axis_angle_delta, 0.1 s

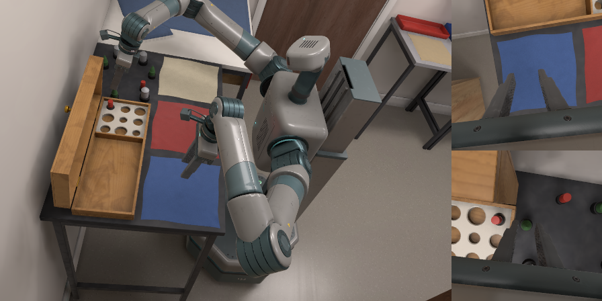R 678 -135 87, 25 0 -97, 0 -100 0, 32. L 409 276 178, 24 -1 -97, 0 -100 0, 45. Base. Camera 510 915 1054, -19 -62 -76, -97 2 23

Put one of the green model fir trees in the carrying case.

right position: 0.0 0.0 -2.7; rotation: -0.75 0.66 0.05 0.1
left position: 0.0 0.0 0.0
base: 0.0 0.0 0.0
